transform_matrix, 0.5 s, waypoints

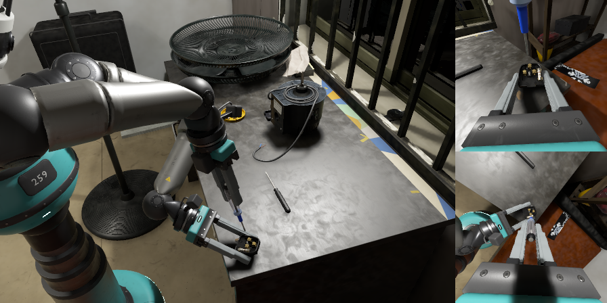R 376 189 174, 24 5 -97, 95 -21 22, 16. L 407 194 15, 92 17 -35, 19 -98 2, 48. Camera 635 -219 698, -41 65 -64, 87 50 -6
right matrix: 0.190 0.953 0.236 0.376 0.977 -0.207 0.050 0.189 0.097 0.221 -0.971 0.174; gripper: 0.016
left matrix: 0.338 0.191 0.922 0.407 0.082 -0.981 0.173 0.194 0.938 0.017 -0.347 0.015; gripper: 0.048

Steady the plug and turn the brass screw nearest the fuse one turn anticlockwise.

right matrix: 0.191 0.953 0.236 0.376 0.977 -0.208 0.050 0.184 0.097 0.221 -0.971 0.161; gripper: 0.000
left matrix: 0.337 0.191 0.922 0.408 0.082 -0.981 0.173 0.194 0.938 0.017 -0.346 0.012; gripper: 0.042
